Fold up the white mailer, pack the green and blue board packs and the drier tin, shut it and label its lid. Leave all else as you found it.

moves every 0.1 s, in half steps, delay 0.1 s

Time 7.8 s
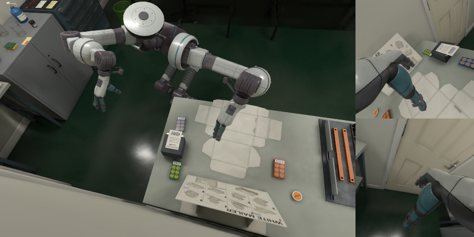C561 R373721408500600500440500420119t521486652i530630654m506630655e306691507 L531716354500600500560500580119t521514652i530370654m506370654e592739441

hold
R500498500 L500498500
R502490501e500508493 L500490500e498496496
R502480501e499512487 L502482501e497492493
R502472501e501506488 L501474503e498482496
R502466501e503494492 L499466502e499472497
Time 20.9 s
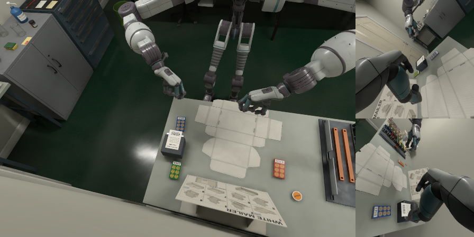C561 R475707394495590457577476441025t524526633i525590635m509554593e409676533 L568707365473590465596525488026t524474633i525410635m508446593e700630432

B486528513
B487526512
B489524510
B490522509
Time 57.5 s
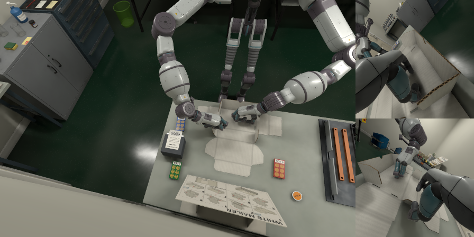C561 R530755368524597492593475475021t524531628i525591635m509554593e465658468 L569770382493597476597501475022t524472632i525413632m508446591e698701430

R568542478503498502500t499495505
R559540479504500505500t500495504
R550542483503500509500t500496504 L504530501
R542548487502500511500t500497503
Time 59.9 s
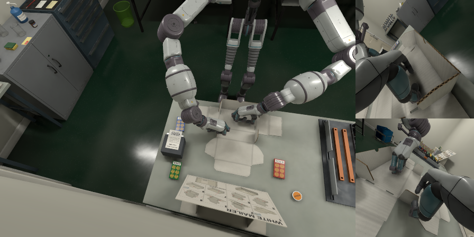C561 R529759363513599496596486476012t524534633i526580635m509554593e472656462 L569770382493597477597501474022t524472632i525412632m508446591e698701430

Rt500501500i500499500m500500499
R498506496t500501500i500499500
R498508496t500504499i500497499m500500498
Rt501500500i500501500m500500501
Rt500501500m500500501
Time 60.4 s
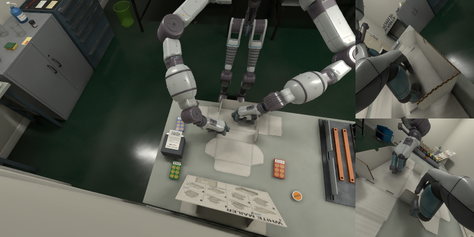C561 R529759363513599496596486476008t524537633i526577634m509554591e472656462 L569770382493597477597501474022t524472632i525413632m508446591e698701430

R501504496
hold
Rt500503500i500497500
Rt500505500i500496500
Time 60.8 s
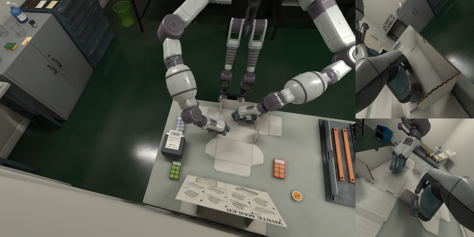C561 R529759363513599496596486476009t524537633i526579635m509554593e472656462 L569770382493597477597501474022t524472632i525412632m508446591e698701430

Ri500496500
Ri501496500
Rt500502500i501496500
Rt500502500i501496500
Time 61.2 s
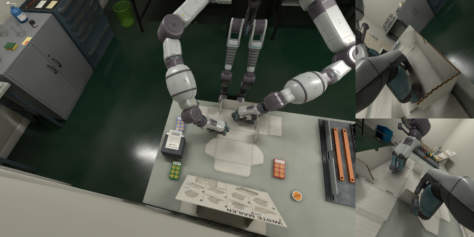C561 R529759363513599496596486476001t524542633i527573635m509554593e472656462 L569770382493597477597501474022t524472632i525412632m508446591e698701430

Rt500503500i500496500
Rt500504500i500496500
Rt500504500i500496500
Rt500504500i501496500
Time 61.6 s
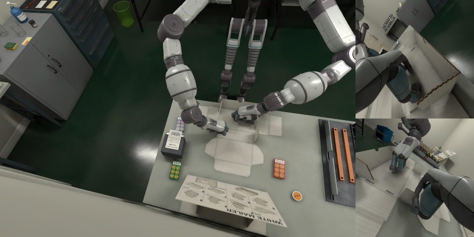C561 R529759363513599496596486476000t524545633i527569635m509554593e472656462 L569770382493597477597501474022t524472632i525412632m508446591e698701430

Rt500504500i501496500
Rt500499500i499500500
Rt501504497i501496497m500500498
Rt502510494i502491494m500499496
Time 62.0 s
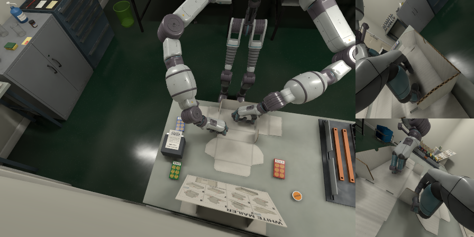C561 R529759363513599496596486476000t524546633i528567635m509554592e472656462 L569770382493597477597501474022t524472632i525412632m508446591e698701430

Rt502514492i503488492
Ri502489493m500500496
R504496505497500501500t501514493i500488493m500500496
R507486522489500502500m500500496
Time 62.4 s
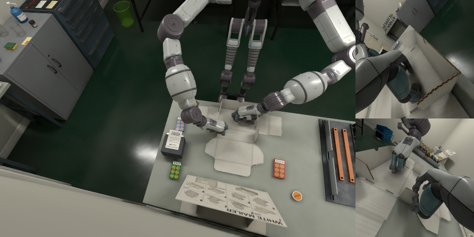C561 R529759363513599495596486475000t525547633i532566634m509554587e471656462 L569770382493597477597501474022t524472632i525413632m508446591e698701430

R512480537481502504500t501514493m500500496
R516482544481502504500t502514493m500500496
R518488548481500504500
R520496549481500504500t504514493m500500496
